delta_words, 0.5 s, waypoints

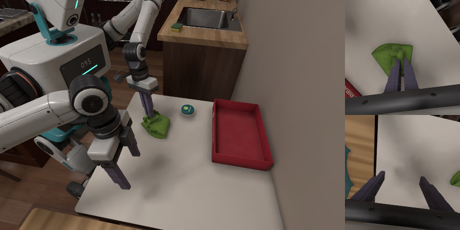R -100 468 259, 17 98 -2, 12 0 99, 90. L -76 536 552, 16 98 -14, -74 22 64, 8. Base. Camera 595, 3 70 71, 100 -4 0

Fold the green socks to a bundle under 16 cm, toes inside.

R right 0 tipaway 0 L left 4 down 12 away 4 cw 1 open 32 B500500500
